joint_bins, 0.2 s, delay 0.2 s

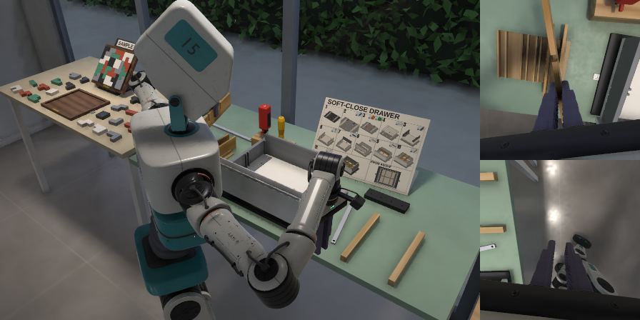R joints 107 81 -84 123 -75 107 113, 330 -360 214, -1 0 -100, -94 -35 0, 18. L joints 98 96 -72 118 101 -113 -109, 294 461 227, 0 1 -100, 73 -68 0, 8. Torso joints 399. Base. Camera -115 -1039 1027, 27 79 -56, 94 -35 -4

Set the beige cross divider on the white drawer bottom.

128 128 128 128 128 128 128 36 124 102 128 131 128 134 191 1 128 128 128 128
